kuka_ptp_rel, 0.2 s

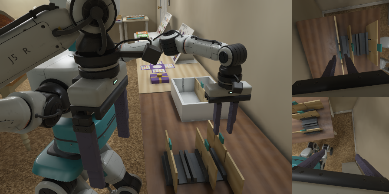R joints -5 113 42 109 126 -112 37, 307 -372 306, 0 0 -100, 0 -100 0, 128. L joints 105 -3 -99 49 107 -93 -22, 550 -20 144, 0 0 -100, -96 -29 0, 34. Torso joints 284. Base. Camera 460 -678 592, -23 86 -45, 97 23 -5

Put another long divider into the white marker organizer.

R: PTP_REL {A1 -0.06, A2 0.06, A3 0.00, A4 -0.04, A5 0.00, A6 0.04, A7 -0.02}
L: PTP_REL {A1 -1.18, A2 0.30, A3 -0.22, A4 0.77, A5 -0.78, A6 1.04, A7 0.37}
